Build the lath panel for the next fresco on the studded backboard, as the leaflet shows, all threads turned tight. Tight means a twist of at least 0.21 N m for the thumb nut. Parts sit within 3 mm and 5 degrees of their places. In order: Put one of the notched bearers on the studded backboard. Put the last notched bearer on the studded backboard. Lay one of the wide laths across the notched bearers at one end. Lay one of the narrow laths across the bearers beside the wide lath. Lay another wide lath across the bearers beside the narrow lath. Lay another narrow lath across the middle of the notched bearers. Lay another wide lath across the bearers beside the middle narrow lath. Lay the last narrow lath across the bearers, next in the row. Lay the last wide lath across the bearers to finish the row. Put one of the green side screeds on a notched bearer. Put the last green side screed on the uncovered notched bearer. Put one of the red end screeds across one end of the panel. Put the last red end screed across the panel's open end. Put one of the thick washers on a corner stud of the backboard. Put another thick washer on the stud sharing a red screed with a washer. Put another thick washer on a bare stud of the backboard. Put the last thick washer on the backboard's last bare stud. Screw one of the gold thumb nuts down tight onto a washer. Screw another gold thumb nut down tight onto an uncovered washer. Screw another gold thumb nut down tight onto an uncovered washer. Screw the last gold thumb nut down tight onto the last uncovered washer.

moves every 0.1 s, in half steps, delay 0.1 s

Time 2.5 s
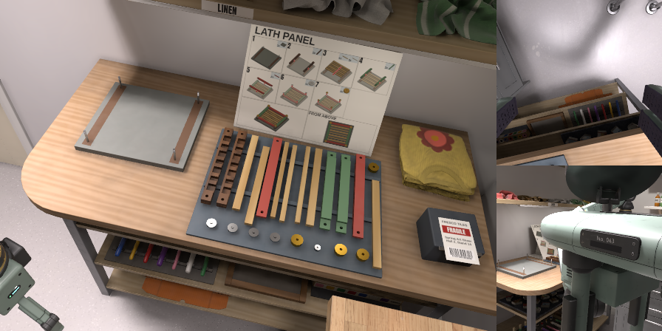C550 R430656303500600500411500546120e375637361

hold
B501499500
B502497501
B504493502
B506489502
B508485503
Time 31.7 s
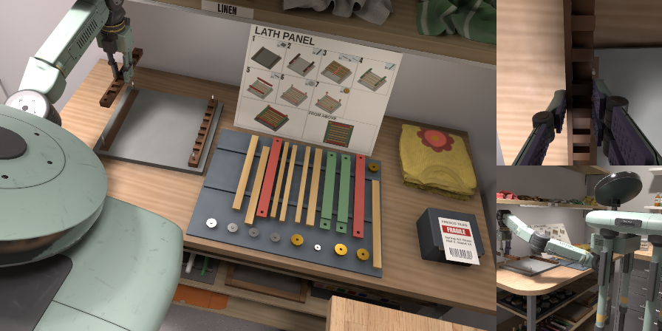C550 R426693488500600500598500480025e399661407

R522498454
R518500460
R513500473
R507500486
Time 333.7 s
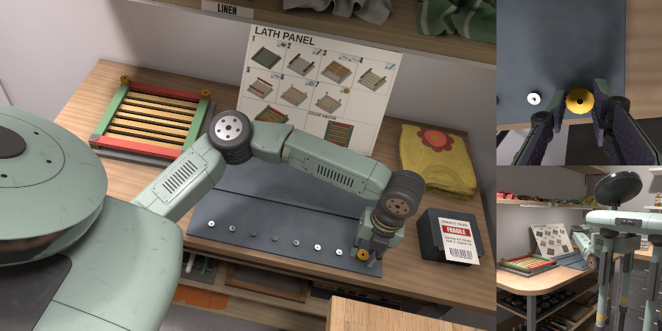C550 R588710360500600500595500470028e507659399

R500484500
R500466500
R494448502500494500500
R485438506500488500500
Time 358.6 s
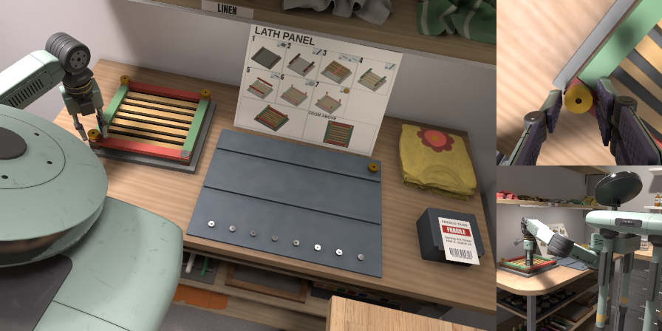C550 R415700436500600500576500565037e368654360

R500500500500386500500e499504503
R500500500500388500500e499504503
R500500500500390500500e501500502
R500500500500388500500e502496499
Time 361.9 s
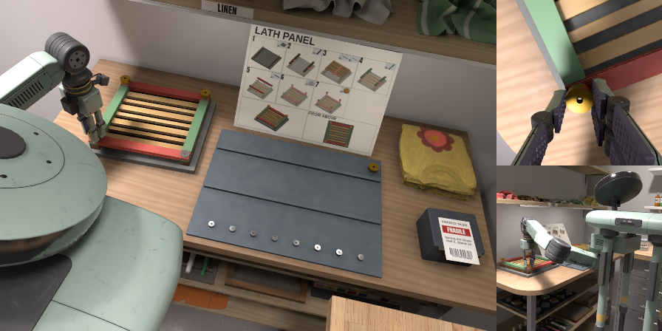C550 R415700436500600500579500438027e366661363

R503500501500614500500e501500502
R503500501500612500500e501500502
R502500499500612500500e500500500
R504500498500614500500e501494497
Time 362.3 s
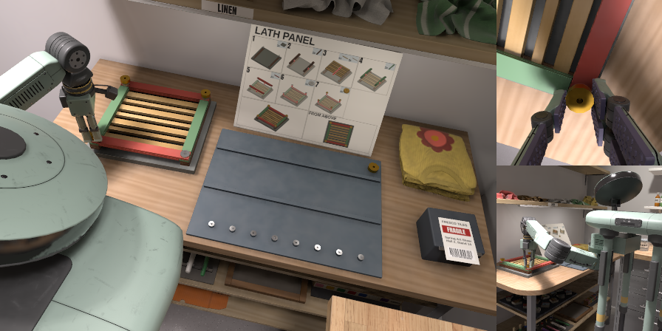C550 R415700436500600500508500400027e366661363

R504500498500614500500e500500500
R502500499500614500500e502496499
R502500499500612500500e499506503
R502500499498612501500e500498500
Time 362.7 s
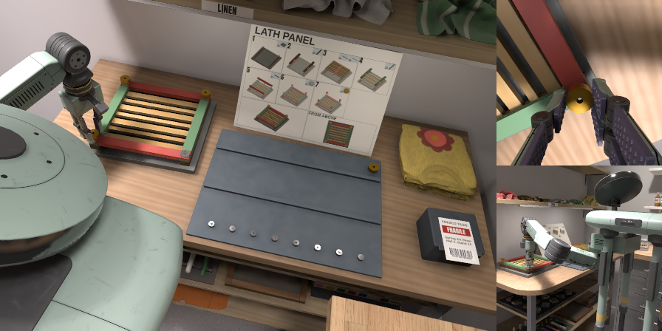C550 R415700436500600501431500427027e366661363

R501500497498614501500e499504503
R501500497500612500500e497518508
R501500497500588500510e497512503
R499500498498544501500
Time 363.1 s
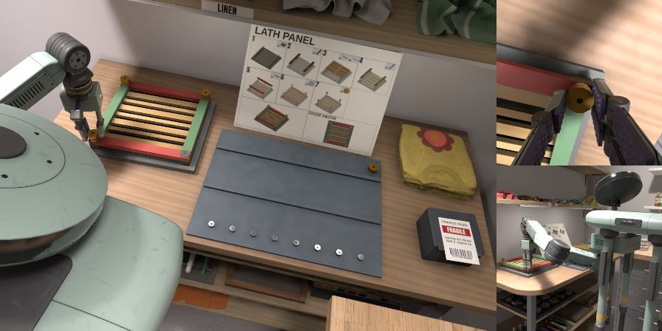C550 R415700436500600501400500509027e366663364

hold
hold
hold
hold
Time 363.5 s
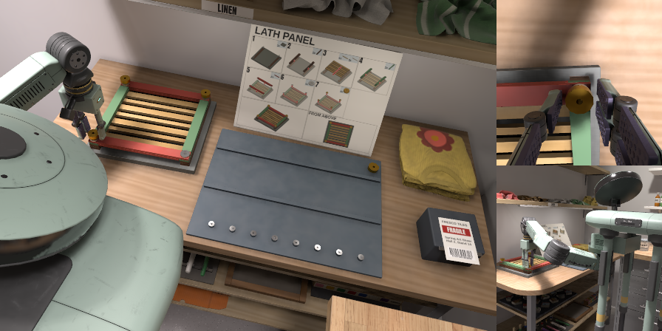C550 R415700436500600500402500521037e366663364

R500500500500474500500
R500500500500430500500
R500500500502400499500e509458479
R500500500502388499500
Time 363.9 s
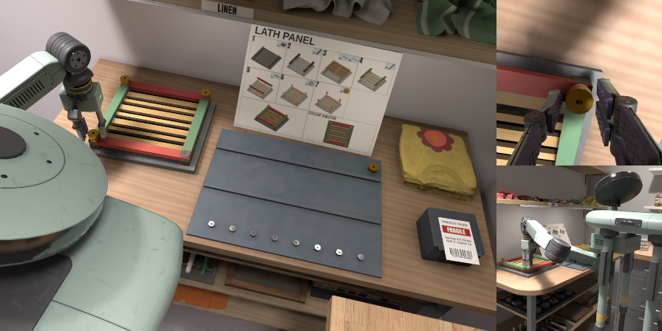C550 R415700436500600500403500478037e367658362

R500500500500388500500e506476489
R500500500500388500500e505486496
R503500501500386500500e502496499
R502498499500388500500e501496497
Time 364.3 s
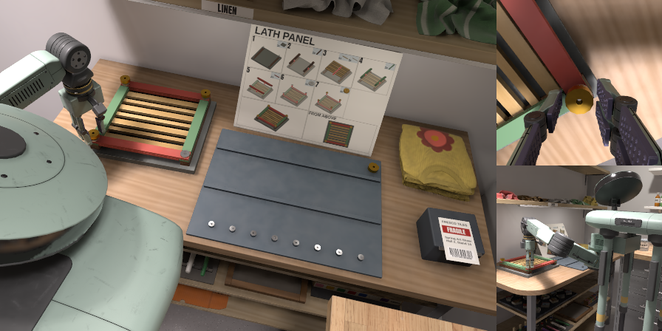C550 R415700436500600500442500418037e368654360

R500500500500388500500e498506501
R498500501500388500500e498504501
R500500500500386500500e498502501
R500500500500388500500e501496497
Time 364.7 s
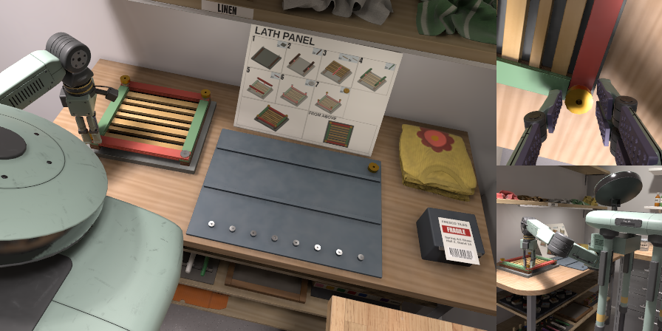C550 R415700436500600500521500402037e368655361

R500500500500386500500e501496497
R500500500500388500500e498506501
R500500500500388500500e500500500
R501500502500390500500e498504501
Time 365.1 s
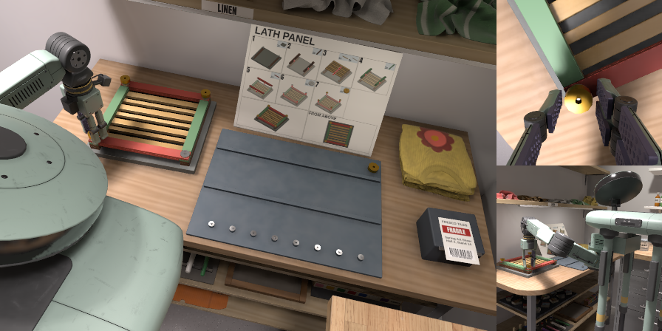C550 R415700436500600500586500449037e368654361

R500500500501386502500e498504501
R500500500500386500500e498504501
R500500500500386500500e501496497
R500500500500386500500e501496497
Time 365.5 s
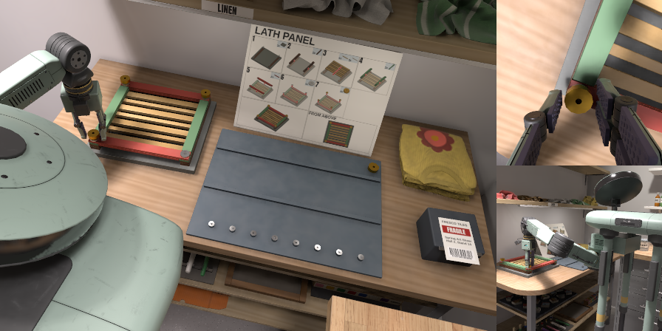C550 R415700436500600500592500540037e368654361

R500500500500386500500e498504501
R500500500500388500500e499498498
R500500500500388500500e500500500
R500500500500388500500e502496499
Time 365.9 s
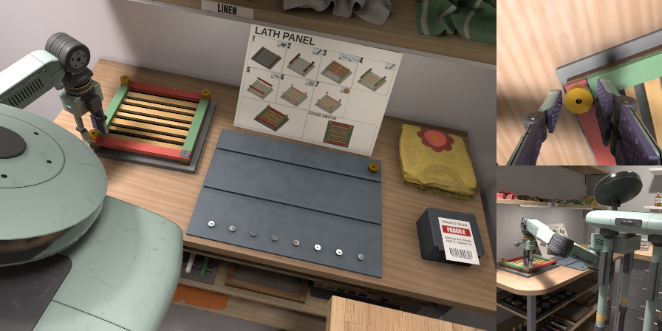C550 R415700436500600500542500591037e368654360

R500500500500386500500e499504503
R500500500500386500500e500500500
R500500500500412500500e502496499
R500500500500456500500
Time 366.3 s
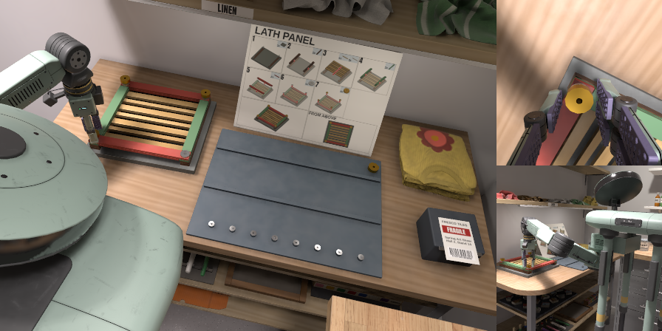C550 R415700436500600500457500591037e368654360

R500500500500488500500
hold
hold
R500500500500500500481
hold
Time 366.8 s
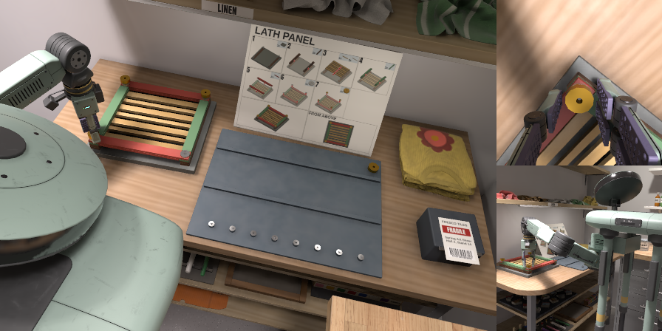C550 R415700436500600500453500588037e368654360

hold
hold
hold
hold
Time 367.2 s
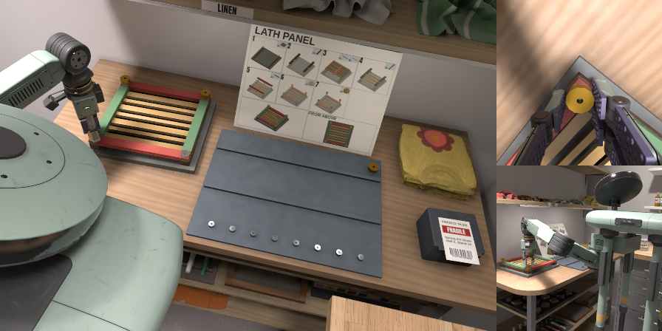C550 R415700436500600500452500588028e368654360

R500500500500526500500
R500500500500570500500
R500500500500602500500
R498500501500612500500
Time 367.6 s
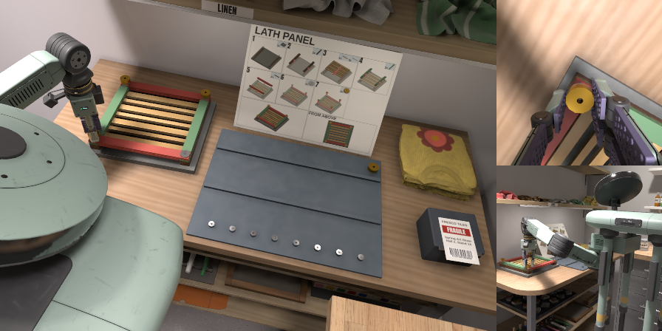C550 R415700436500600500474500597028e367656361

R499500503500614500500e496520510
R501500502500614500500e501500502
R501500502500614500500e502496499
R501500502500612500500e500500500
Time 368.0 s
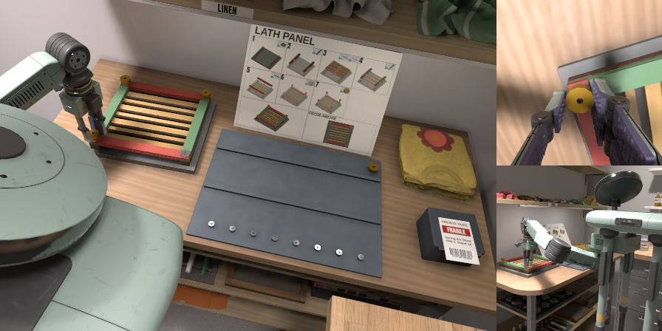C550 R415700436500600500554500584028e366661363

R501500502500612500500e500500500
R501500502500614500500e501500502
R501500502500612500500e501500502
R503500501500616500500e499504503
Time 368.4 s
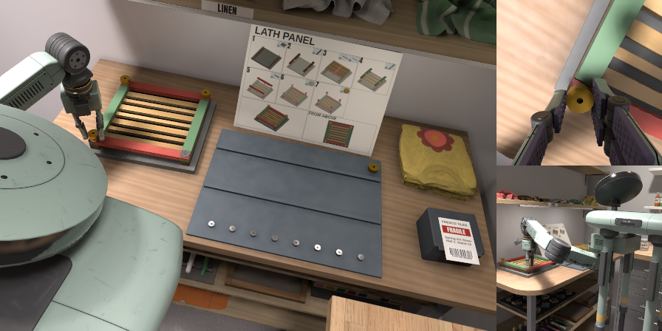C550 R415700436500600500598500518028e366661363

R503500501500614500500e501500502
R503500501500614500500e503488497
R503500501500614500500e500498500
R503500501500612500500e500498500
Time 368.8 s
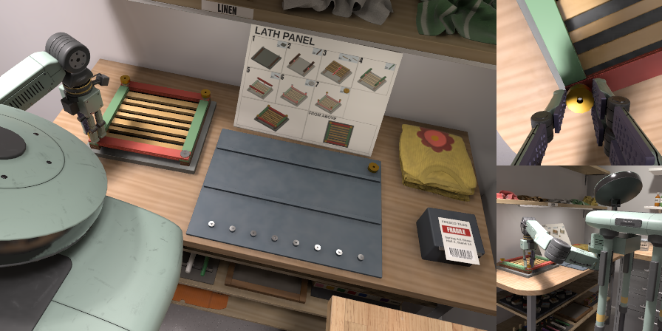C550 R415700436500600500579500439028e366661363

R504500500500614500500e499504503
R504500498500612500500e499500498
R504500498499616498500e499506503
R502500499499614498500e501496497
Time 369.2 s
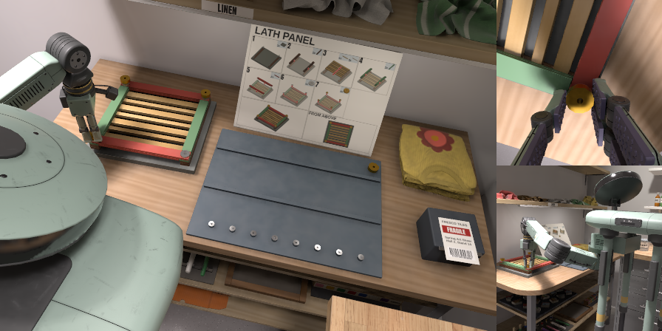C550 R415700436499600500498500400028e366662364

R502500499500598500500e501496497
R500500500500496500500e500500500
Re499504503
hold
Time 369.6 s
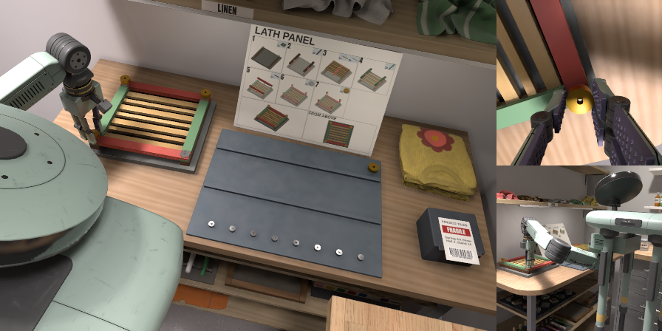C550 R415700436500600500460500408028e366661363

hold
hold
R498500501500512500500
R498500501500524500500
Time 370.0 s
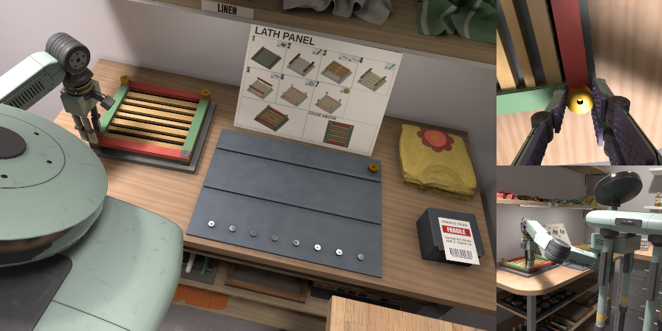C550 R415700436500600500467500405027e366662363

R498500501500532500500e501494497
R498500501501530502500e505478491
R498500501501520502500
hold
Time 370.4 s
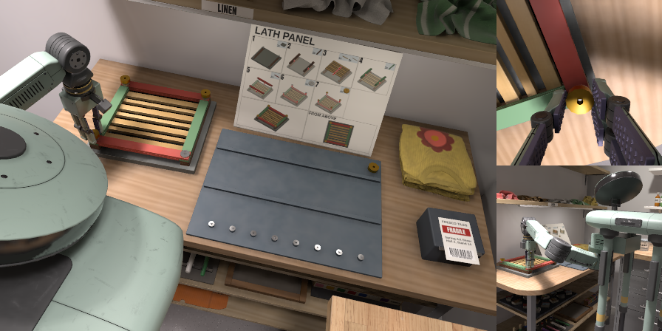C550 R415700436500600500450500414028e366661363

hold
R498500501500512500500
R498500501500518500500
R498500501501514502500
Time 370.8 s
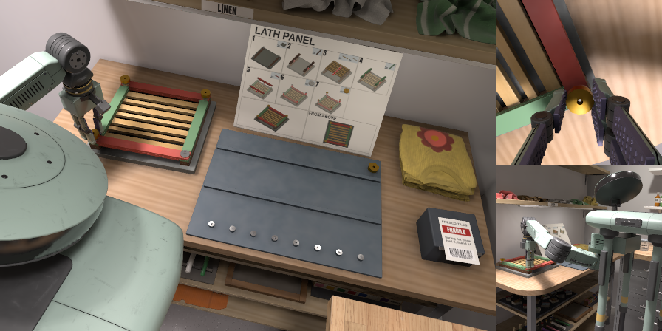C550 R415700436501600500443500418028e366661363

hold
hold
R496500502500514500500
R496500502500524500500
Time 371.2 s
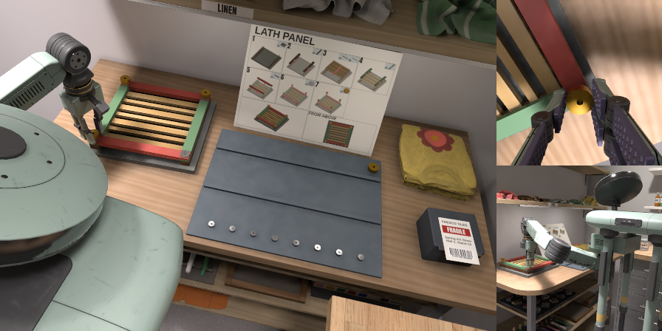C550 R415700436500600500439500421027e366662363

R496500502500518500500
hold
R497500503
hold
R497500503501504502500
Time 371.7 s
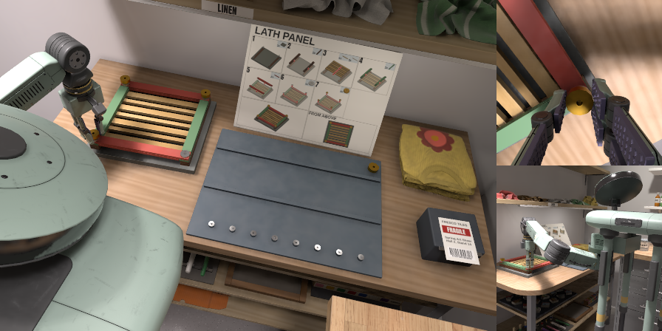C550 R416700436501600500433500426027e366663364

R497500503501514502500e502494499
R497500503503524501500
R497500503503520501500
hold
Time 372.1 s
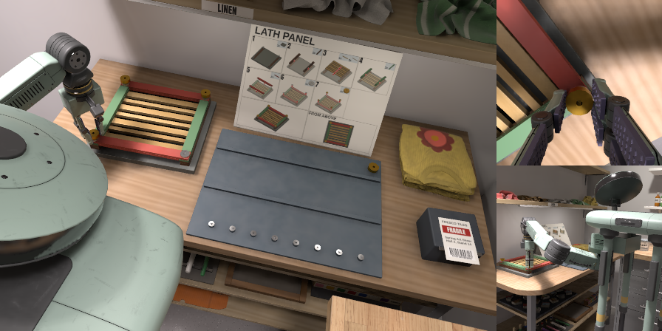C550 R415700436500600500426500433027e366662364

hold
R500500500500500500500
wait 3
R500500500500500500511
R499500503
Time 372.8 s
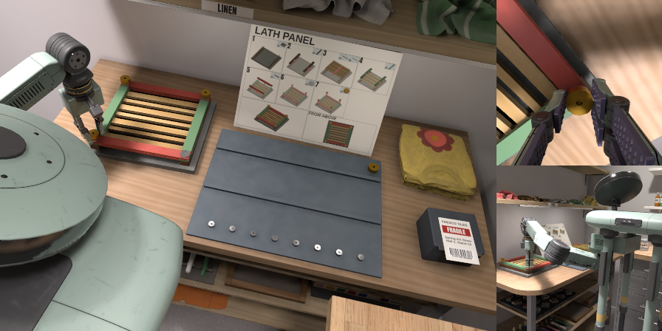C550 R415700436500600500425500434027e366663364

R499500503501502502500
R499498503
hold
hold
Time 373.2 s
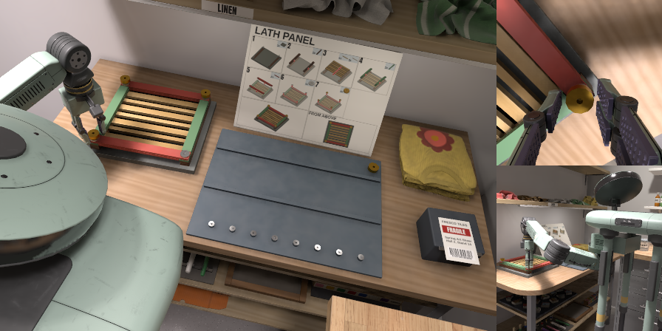C550 R415700436499600500424500435038e366662364

hold
R502486499
R508472499
R531468496500494500500
R558472494500486500505
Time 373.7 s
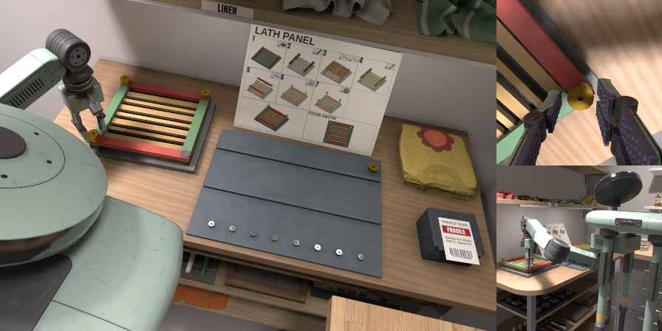C550 R416697436500600500424500435038e367661365

R584482489500478500500
R601492487500472500500
R611498487500468500500e533482555
R611500487499464498500e539484559
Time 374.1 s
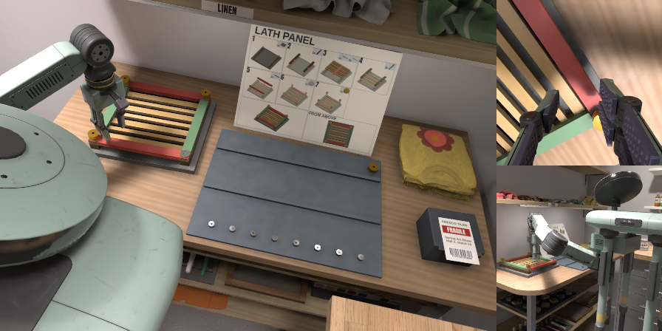C550 R435693434499600500438499422043e374653374

R613500486501462497500e546474555
R616498487502460499500e553480565
R614500488499460498500e556498574
R614502488499458498500e564502577
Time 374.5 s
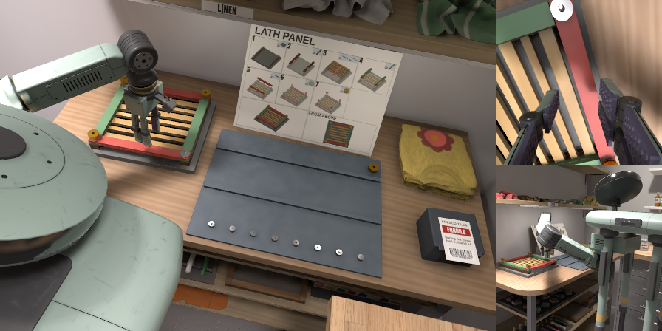C550 R460692431499600500462500408043e385649388

R616500487499454498500e572504576
R613498486502454499500e577506572
R611500487502456499500e583502565
R613500486501454497500e589500559
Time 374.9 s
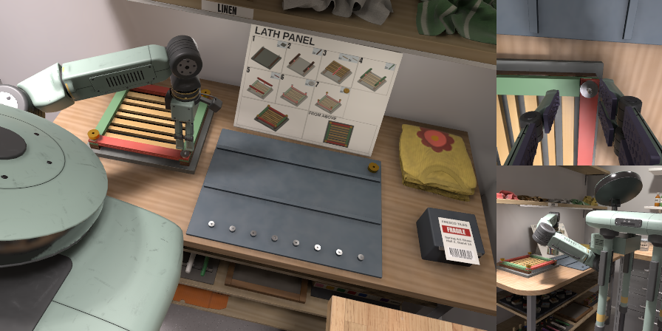C550 R482692428499600500490500401043e398650401

R611500487501454497500e593502553
R612500489499454498500e601510552
R614500488499454498500e602500538
R616500487501454497500e607500530
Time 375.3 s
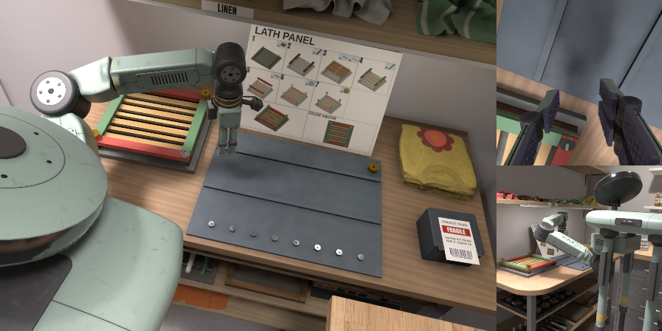C550 R506692426499600500523500403043e419650413

R611500487502454499500e607504523
R611500487502454499500e607498513
R614500488501456497500e609502507
R614498488501456497500e612512504
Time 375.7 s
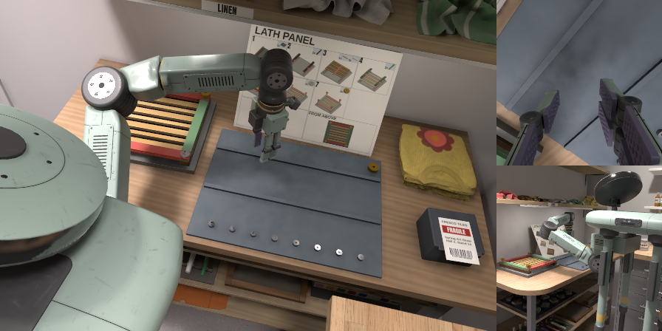C550 R533692422499600500558500419043e449650418

R615502490501456497500e614510494
R615502490502458499500
R614500488502462499500
R612500489501462497500
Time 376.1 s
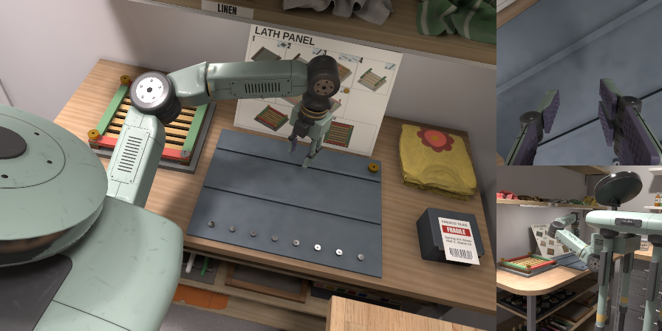C550 R555693420499600500578500438043e468651416

R608504490501464497500
R598510492501470497500
R581520493501476497500
R561526497502480499500
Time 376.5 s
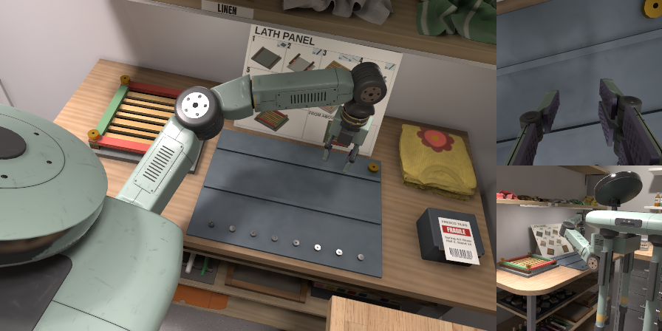C550 R581694416500600499592500461043e495654405

R539526499502486499500
R522524500501492497500
R508514503501496497500
hold
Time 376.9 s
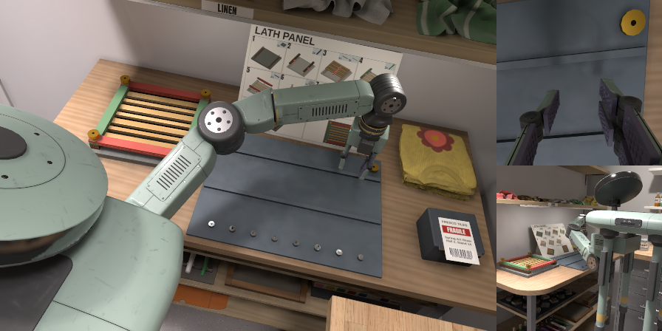C550 R588699416500600500595500470043e501657403

hold
hold
B503497500
B510490500
B520480500
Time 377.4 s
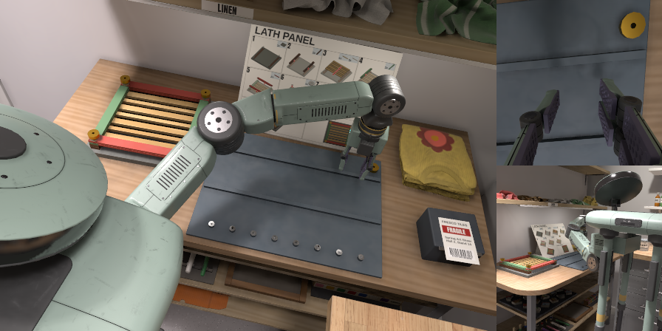C550 R588699416500600500595500470043e501657403

R503504501 B529473501
B532470501
B530471501
B523477500
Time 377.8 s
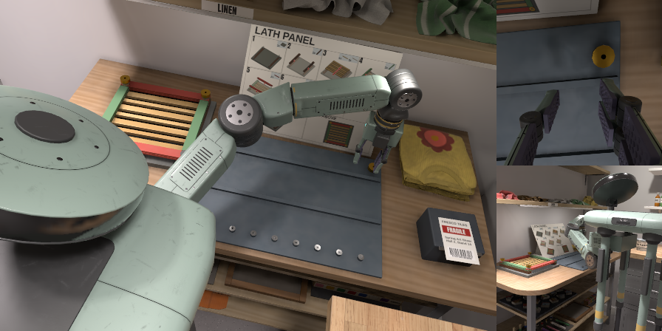C550 R601699424500600500596500470043e513657411

B512488500
hold
hold
hold
